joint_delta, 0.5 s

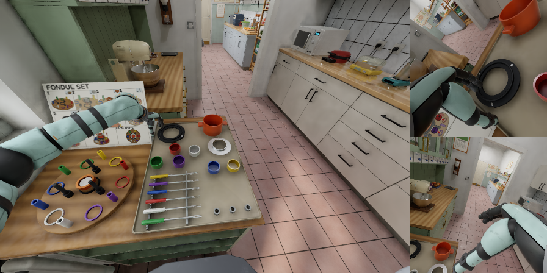R joints 132 88 -56 106 134 -114 119, 398 -222 570, 36 41 -84, 91 -33 23, 81, tips 13 -10 103, 18 89 104, 3 90 105. L joints 78 48 -64 77 86 -66 44, 650 154 99, -1 0 -100, -93 37 1, 56, tips 12 -5 105, 20 -73 106, 5 -73 105. Torso joints 240. Base. Head -6 36. Camera 148 -10 520, 72 -9 -69, -11 -99 1

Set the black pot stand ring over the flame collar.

R501500500501501499501500i500500500 L537296474208403551549499t500500500i500500500m500500500 B500500500
